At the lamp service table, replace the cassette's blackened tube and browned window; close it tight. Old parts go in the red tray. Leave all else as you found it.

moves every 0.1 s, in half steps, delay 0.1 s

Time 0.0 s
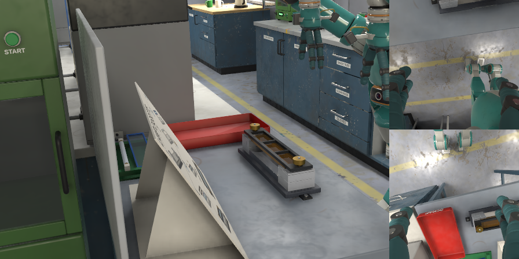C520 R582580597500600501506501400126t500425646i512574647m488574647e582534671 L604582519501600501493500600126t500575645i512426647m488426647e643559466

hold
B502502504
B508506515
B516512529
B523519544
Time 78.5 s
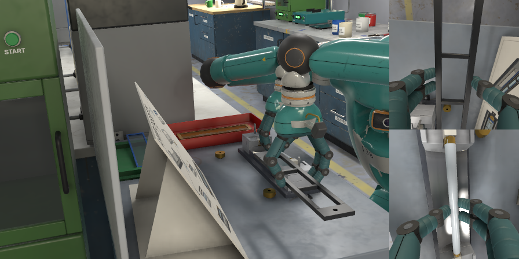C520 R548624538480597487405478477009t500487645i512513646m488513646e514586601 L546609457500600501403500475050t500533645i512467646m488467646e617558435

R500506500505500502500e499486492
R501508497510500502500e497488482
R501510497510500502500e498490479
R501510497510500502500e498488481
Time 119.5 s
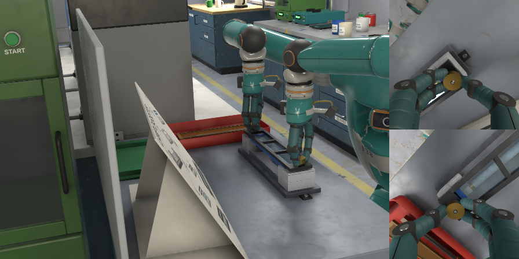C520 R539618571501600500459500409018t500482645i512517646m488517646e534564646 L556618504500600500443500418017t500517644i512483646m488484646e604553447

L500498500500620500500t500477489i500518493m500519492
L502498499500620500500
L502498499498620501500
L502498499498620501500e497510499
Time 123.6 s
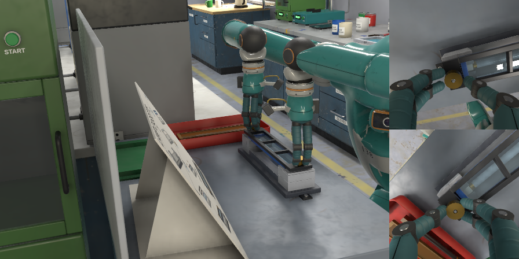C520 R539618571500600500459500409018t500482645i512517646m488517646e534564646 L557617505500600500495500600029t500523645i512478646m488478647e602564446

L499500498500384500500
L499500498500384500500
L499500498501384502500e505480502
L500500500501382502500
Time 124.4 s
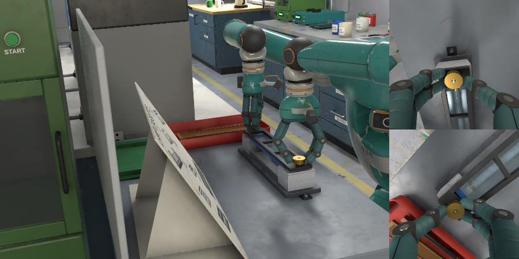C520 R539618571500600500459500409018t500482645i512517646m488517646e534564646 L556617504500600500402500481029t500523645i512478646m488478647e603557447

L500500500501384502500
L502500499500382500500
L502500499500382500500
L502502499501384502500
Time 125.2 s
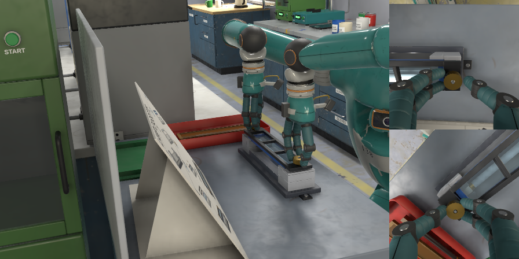C520 R539618571500600500459500409018t500482645i512517646m488517646e534564646 L557618504500600500527500404029t500523645i512478646m488478647e606548449

hold
hold
Lt500497501i500503501m500505500
L499500498500502500500t500496501i500504501
L499500498500504500500t500496500i500505500m500505500
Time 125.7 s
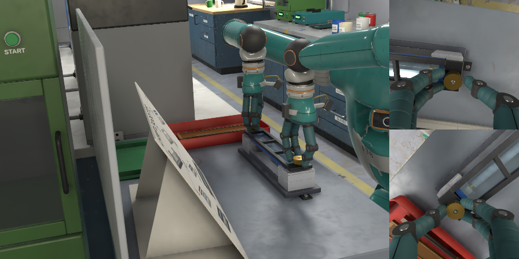C520 R539618571500600500459500409018t500482645i512517646m488517646e534564646 L557618504500600500532500405028t500523645i512478646m488478647e606547449

L500500500500512500500t500494500i500506500m500505500
L500500500500550500500t500495498i500505498m500505498
L499500498500594500500t500486494i500511495m500511495
L497500499500616500500t500478489i500518492m500518492
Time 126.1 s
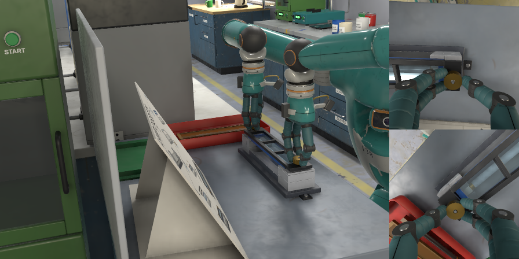C520 R539618571500600500459500409018t500482645i512517646m488517646e534564646 L557618504500600500516500401020t500519646i512482647m488482647e605549449

L498498501500620500500t500478489e496518495
L498498501500620500500t500477489i500519492m500519492
L500498500497620499500
L500498500498622501500
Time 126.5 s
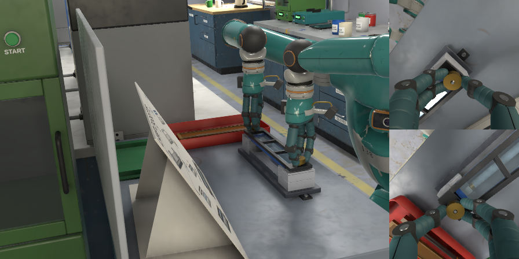C520 R539618571500600500459500409018t500482645i512517646m488517646e534564646 L556618504500600501435500424017t500517645i512483646m488483646e604553447

L500498500500622500500m500519492
L500498500499620498500e497514497
L500498500497620499500
L502498499498620501500
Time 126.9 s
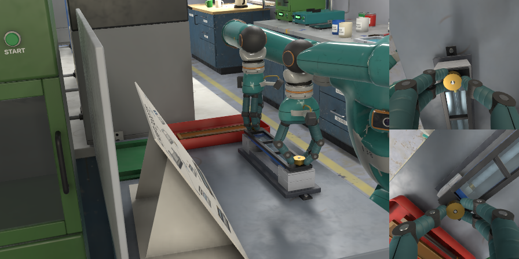C520 R539618571500600500459500409018t500482645i512517646m488517646e534564646 L556618504500600500400500502017t500517645i512483646m488483646e603558446

L502498499500622500500
L502498499500622500500
L501498497500620500500
L501496497500620500500e499510498
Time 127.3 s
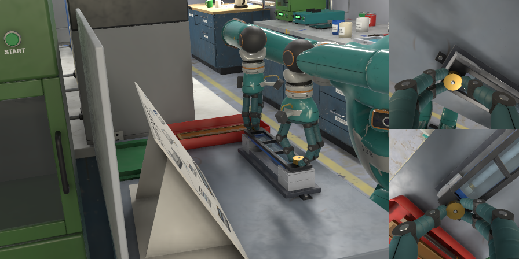C520 R539618571501600500459500409018t500482645i512517646m488517646e534564646 L556618505500600500439500579017t500517645i512484646m488484646e602562446

L501496497497620499500
L501496497498620501500
L501498497500622500500
L500496496500622500500
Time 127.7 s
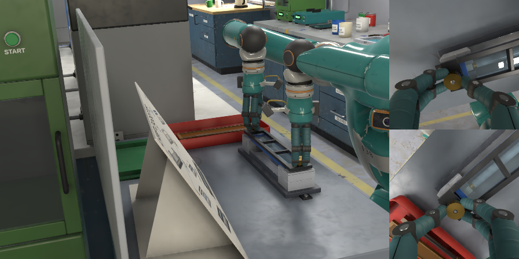C520 R539618571501600500459500409018t500482645i512517646m488517646e534564646 L557618505500600500522500597017t500517645i512484646m488484646e602565446

L500496496500620500500e501506497
L500496496498620501500
L500496496498620501500
L498496496500620500500
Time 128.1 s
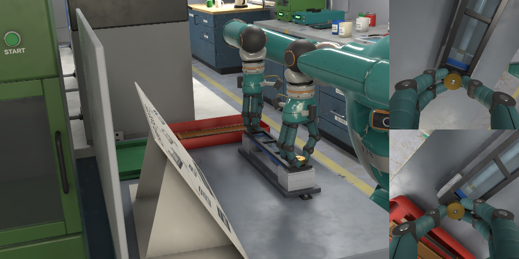C520 R539618571500600500459500409018t500482645i512517646m488517646e534564646 L557618505500600500590500544017t500517645i512484646m488484646e601568445

L498496496500620500500
L498496496498622501500
L498496496498614501500e500500500
L499496498500572500500
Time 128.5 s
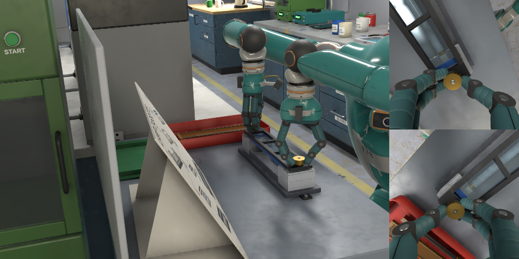C520 R539618571500600500459500409018t500482645i512517646m488517646e534564646 L557618504500600500591500458017t500517645i512484646m488484646e601572445

L499496498500526500500
hold
hold
Lt500488495i500509497m500510497
L500496500500494500500t500499500i500501500m500501500
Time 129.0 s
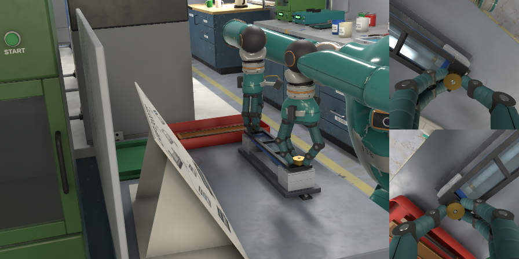C520 R539618571500600500459500409018t500482645i512517646m488517646e534564646 L557618504500600500573500432017t500517645i512483646m488484646e601571445

L500494500500476500500t500502500i500499500m500499500
L501494502500454500500t500503500i500498500m500498500
L501494502500424500500t500503499i500497499m500497499
L501498502500398500500
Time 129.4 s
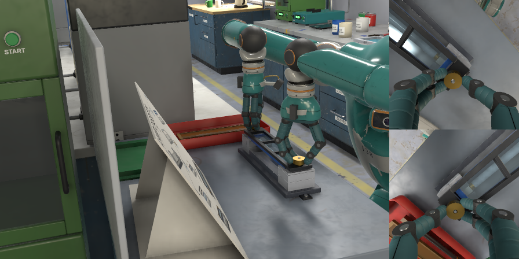C520 R539618571500600500459500409018t500482645i512517646m488517646e534564646 L557618504500600500584500445022t500520645i512481647m488481647e601571445

L500500500500386500500
L500500500500384500500t500501500i500498500m500499500
L501500502501382502500t500501501m500499501
L501500502501382502500t500501501i500499501m500499501e506482498
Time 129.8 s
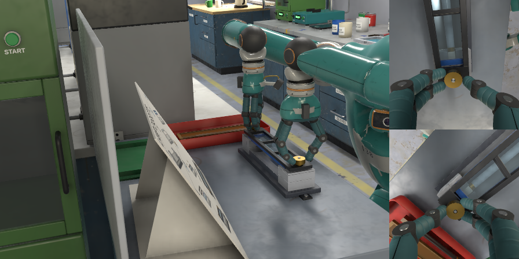C520 R539618571500600500459500409018t500482645i512517646m488517646e534564646 L557617504500600500598500521026t500522644i512479646m488479646e601569445

L500500500500384500500
L498500501500384500500m500499500
L498500501501384502500
L498500501501382502500e504484500
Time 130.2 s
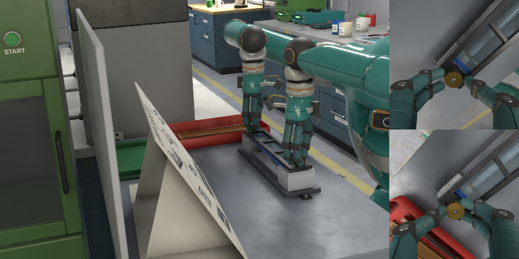C520 R539618571500600500459500409018t500482645i512517646m488517646e534564646 L557617505500600500548500588028t500523645i512478647m488478647e601565446

L500500500503382501500
L500498500502384499500
L499500498500384500500e503480503
L497500499500384500500
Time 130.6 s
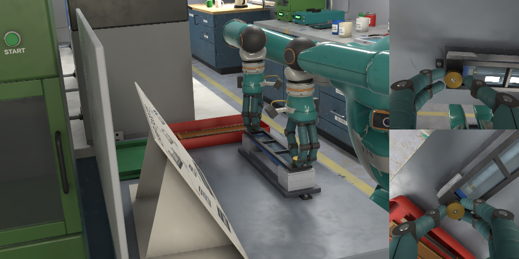C520 R539618571500600500459500409018t500482645i512517646m488517646e534564646 L557617505500600500465500594029t500523645i512478647m488477647e602563446

L498500501500384500500
L500502500500382500500
L499500498501382502500e506476504
L499498498501384502500
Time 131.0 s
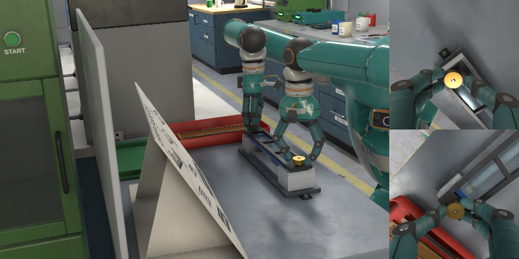C520 R539618571500600500459500409018t500482645i512517646m488517646e534564646 L556617505500600500406500534029t500523645i512478647m488477647e603559447

L501498497500384500500
Rm500493498 L502500499500382500500
L502500499500382500500
L500500500501384502500
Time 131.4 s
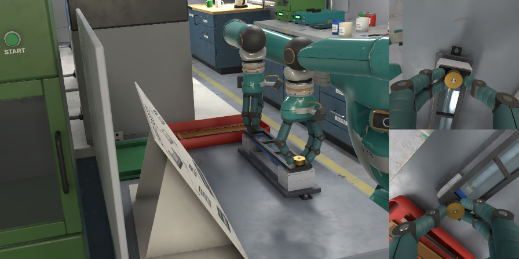C520 R539618571500600500459500409018t500482645i512517646m488517647e534564646 L556617504500600500413500451029t500523645i512478647m488477647e604554447

L500500500501384502500e507474506
L502502499502384499500
L502504499500384500500
L502506499500390500500
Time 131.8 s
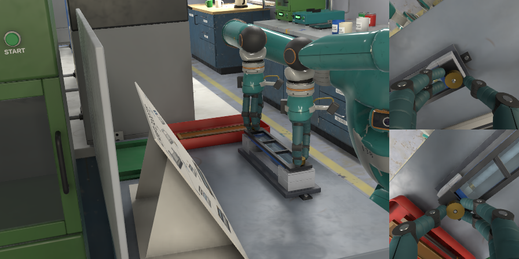C520 R539618571500600500459500409018t500482645i512517646m488517647e534564646 L557617504500600500480500402029t500523645i512478647m488477647e605549448

L500502500500430500500
hold
L500500500
hold
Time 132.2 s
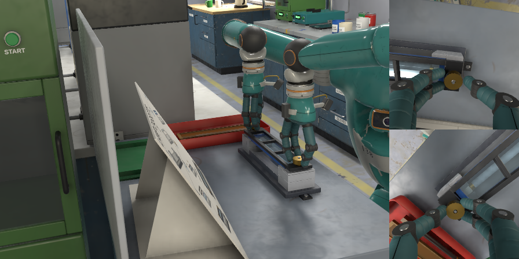C520 R539618571500600500459500409018t500482645i512517646m488517647e534564646 L557618504500600500532500405029t500523645i512478647m488477647e606547449

Lt500496500i500505500m500504500
Lt500495500m500505500
L499500498501502502500t500495500i500505500m500505500
Lt500501500i500505500m500505500
L499500498500510500500t500495498i500504498m500504498
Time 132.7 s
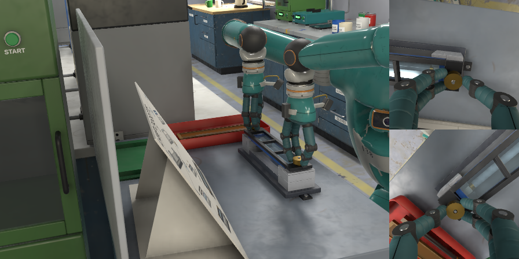C520 R539618571500600500459500409018t500482645i512517646m488517647e534564646 L557618504500600500531500405022t500520646i512482647m488481647e606547449

L499500498500550500500t500485494i500511496m500510496
L499500498500594500500t500476489i500517492m500516493e498514494
L500500500500616500500t500476489i500519492m500517493
L498500501498620501500t500477489i500520492m500519493
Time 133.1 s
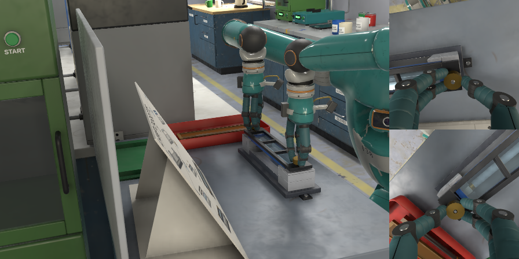C520 R539618571501600500459500409018t500482645i512517646m488517647e534564646 L557618504500600500496500400018t500518645i512483646m488483646e606549448

L498500501498622501500
L501498502499622498500m500518493
L500498500499620498500
L500500500498620501500e497514497
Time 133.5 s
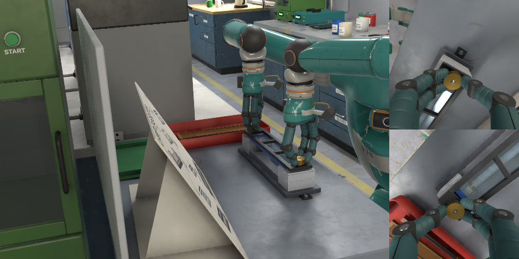C520 R539618571500600500459500409018t500482645i512517646m488517647e534564646 L556618504500600501420500440017t500517645i512484646m488484646e604554447

L501498502498620501500
L503498501498622501500
L502500499500622500500
L502498499500620500500
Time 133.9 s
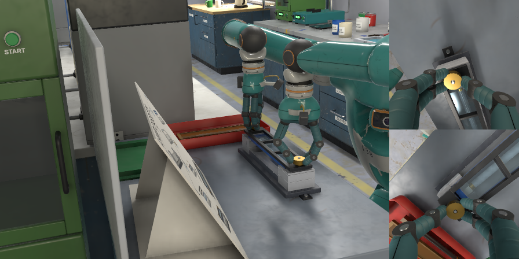C520 R539618571501600500459500409018t500482645i512517646m488517647e534564646 L556618505500600500403500524017t500517645i512484646m488484646e603558446

L502498499497620499500
L502500499498620501500e497512499
L502498499500620500500
L501498497500616500500
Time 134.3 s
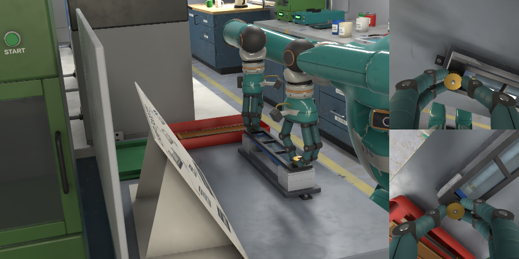C520 R539618571500600500459500409018t500482645i512517646m488517647e534564646 L556618505500600500457500590017t500517645i512484646m488484646e602562446

L501498497500588500500
L501498497498558501500
L501498497498544501500
L501498497500540500500
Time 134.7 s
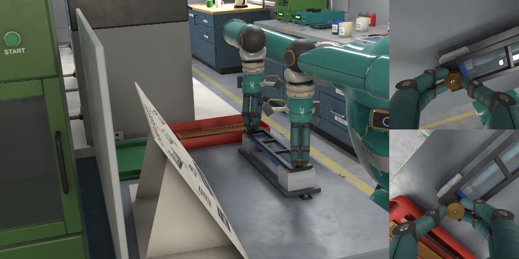C520 R539618571500600500459500409018t500482645i512517646m488517647e534564646 L557618505500600500521500598017t500518645i512484646m488484646e602565445

L501498497500540500500
L501498497500546500500
L501498497500572500500e500500500
L501498497497596499500
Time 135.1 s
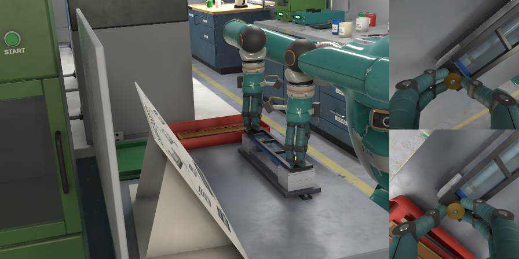C520 R539618571500600500459500409018t500482645i512517646m488517647e534564646 L557618505499600501551500586017t500517645i512484646m488484646e602567445

L501498497498584501500
L501498497500558500500
L501498497500544500500
L500500500500482500500
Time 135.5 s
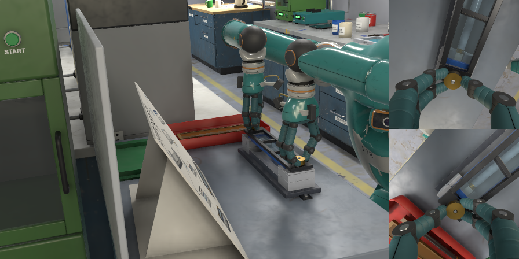C520 R539618571500600500459500409018t500482645i512517646m488517647e534564646 L557618505499600500589500545017t500517645i512483647m488484646e602568445

hold
hold
hold
hold
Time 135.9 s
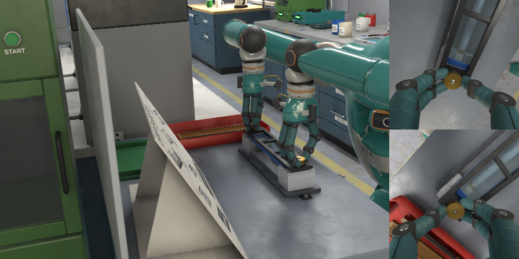C520 R539618571500600500459500409018t500482645i512517646m488517647e534564646 L557618505499600500585500552017t500517645i512484647m488484646e601568445

R500496500500516500500t500517492i500488495m500489496 L500498500499516498500t500476488i500521490m500518492
R501494502500534500500t500518492i500486495m500488496 L500498500499534498500
R501494502500546500500t500520491i500485494m500486495 L500498500500546500500
R502496499500552500500t500522490i500483493m500484494 L500498500500552500500
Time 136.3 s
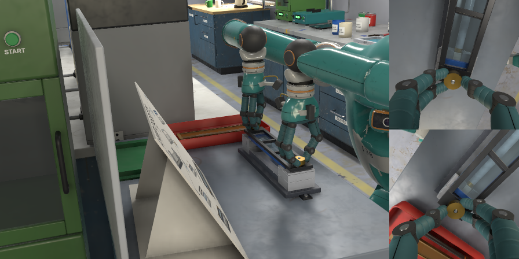C520 R539617571501600500445500416017t500483645i512517646m488517647e534564646 L557618505500600500593500538017t500517645i512484646m488484646e601568445

R502496499500554500500t500524488i500481492m500482493 L500498500500554500500
R500496500500554500500t500525487i500480491m500481492 L500498500500552500500
R500496500500554500500 L500498500500534500500
R500494500500550500500
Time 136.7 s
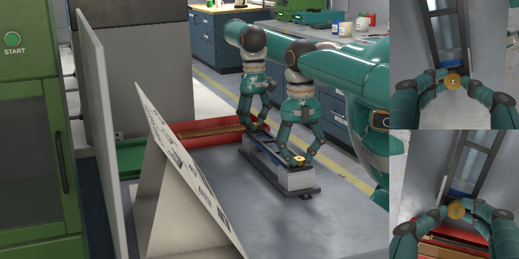C520 R539617571500600500417500444017t500484645i512517646m488517647e534564646 L557618505500600500600500502017t500517645i512483646m488484646e601570445

R500496500500532500500
hold
hold
hold
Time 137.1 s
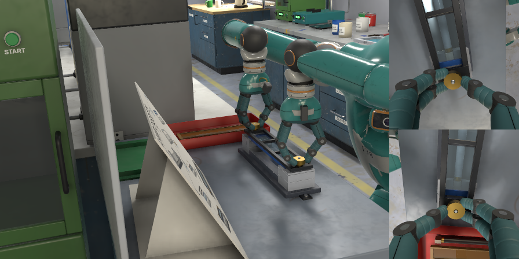C520 R540617571500600500408500461017t500483645i512517646m488517647e534564646 L557618505500600500600500501017t500517645i512483646m488484646e601570445

hold
hold
L500496500
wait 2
R500494500500512500500
R500494500502526499500
R500496500500540500500
R502496499500550500500
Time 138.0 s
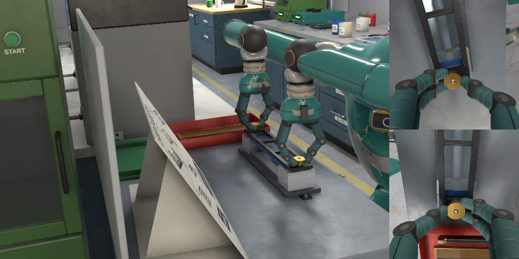C520 R540617571500600500405500469017t500483645i512517646m488517647e533564645 L557618505500600500600500501017t500517645i512483646m488484646e601570445

R502494499500554500500
R500494500499554498500
R500496500499554498500
R502496499500550500500
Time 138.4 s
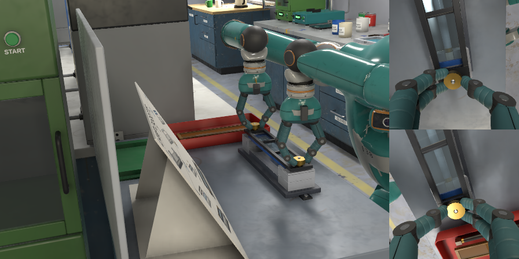C520 R540617571500600500400500506017t500483645i512517646m488517647e533564645 L557618505500600500600500501017t500517645i512484646m488484646e601570445

R503494501500532500500
R501494502
R501496502500502500500
hold
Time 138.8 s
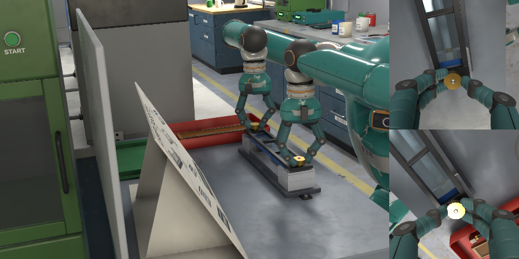C520 R540617570500600500405500530017t500483645i512517646m488517647e533564645 L557618504500600500600500501017t500517645i512484646m488484646e601570445

hold
R500494500500520500500
R500494500500540500500
R500494500500550500500
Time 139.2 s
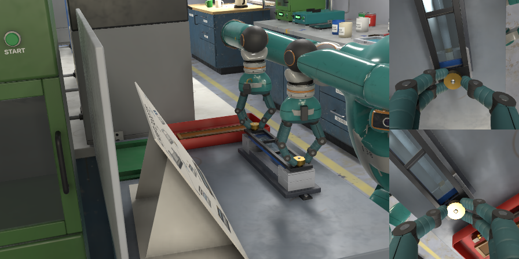C520 R540617570500600500408500539017t500483645i512517646m488517647e533564645 L557618505500600500600500501017t500517645i512484646m488484646e601570445

R500494500500552500500
R500494500499554498500
R500494500499552498500
R500494500500532500500
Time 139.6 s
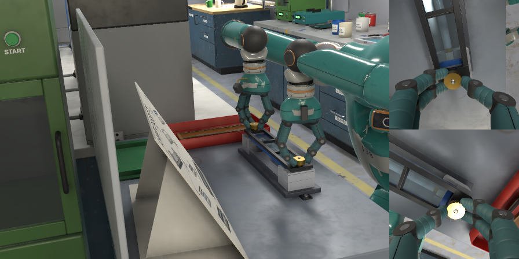C520 R539617570500600500430500571017t500483645i512517646m488517647e533564645 L557618505500600500600500501017t500517645i512484646m488484646e601570445

hold
R503494501500502500500
hold
hold
R498494501t500519491i500484494m500485494
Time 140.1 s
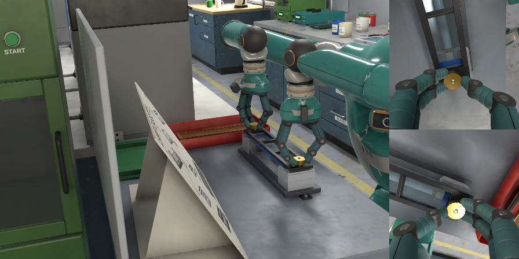C520 R539617570500600500437500577017t500483645i512517646m488517647e532565644 L557618505500600500600500501017t500518645i512484646m488484646e601570445

R498494501500494500500t500506497i500495498m500495498
R498492501500476500500t500499500i500501500m500501500
R498492501500454500500t500498500i500502500m500502500
R498494501500424500500t500498500i500503500m500504500e503494501
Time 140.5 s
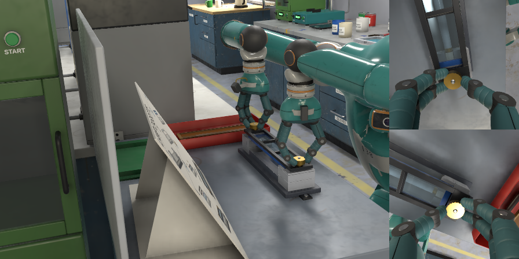C520 R539617570500600500428500569020t500481645i512518646m488518647e532565644 L557618505500600500600500501017t500517645i512483646m488484646e601570445

R501498502500396500500t500499500i500503500 Li500522489
R501502502500384500500i500502500
R501504502500390500500t500500499
R500504500500430500500
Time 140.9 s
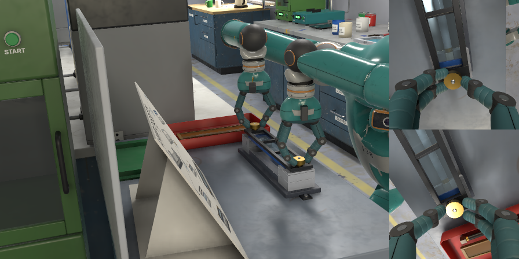C520 R539616570500600500400500502025t500479645i512521646m488521647e533564645 L557618505500600500600500501017t500517645i512484646m488484646e601570445

R500502500500472500500
hold
hold
R501498502499502503500t500498501i500497500m500495500
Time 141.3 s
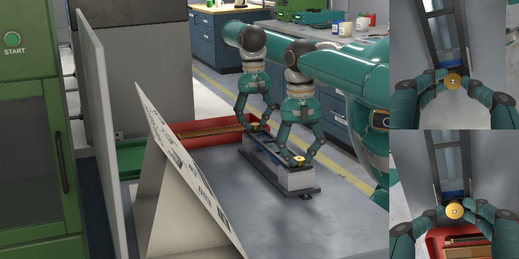C520 R539617570501600500402501481026t500478644i512521646m488521647e532565645 L557618505500600500600500501017t500517645i512484646m488484646e601570445

Ri500496500
R503500501500504500500t500498501m500495500
R502500499500506500500i500496501m500496500
R502500499500520500500t500502500i500499500m500497499
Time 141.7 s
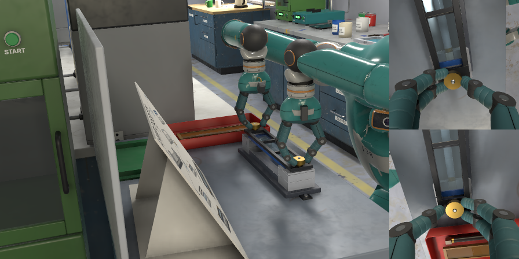C520 R539617571500600500401500483025t500477645i512518646m488518647e533564645 L557618505500600500600500501017t500517645i512484646m488484646e601570445

R502500499500534500500t500511496i500493497m500491496
R502500499499546498500t500521492i500486494m500484493
R503500501499552498500t500525488i500481491m500478490
R503500501500554500500t500523489i500482492m500477490
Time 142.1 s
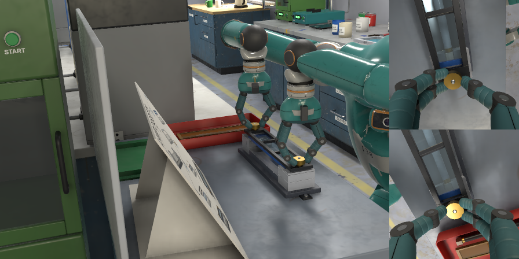C520 R539617570500600500400500509018t500481644i512516646m488518646e533564645 L557618505500600500600500501017t500517645i512484646m488484646e601570445

R501498502500552500500t500523489i500481492m500476490
R501498502500534500500
hold
R503498501
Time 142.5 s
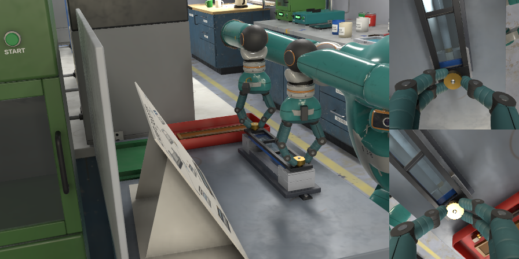C520 R539617570499600500407499538017t500482644i512515645m488517646e533564645 L557618504500600500600500501017t500517645i512484646m488484646e601570445

hold
R503498501499504498500
R501498502499520498500
R500498500499538498500
R500498500500550500500
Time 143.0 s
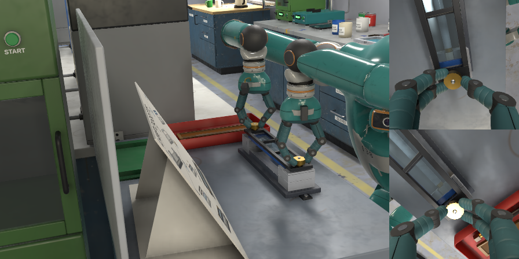C520 R539617570500600499410500543017t500482644i512515645m488517646e533564645 L557618505500600500600500501017t500517645i512484646m488484646e601570445

R500498500500554500500
R500498500500554500500
R501498502499550498500
R501498502499532498500
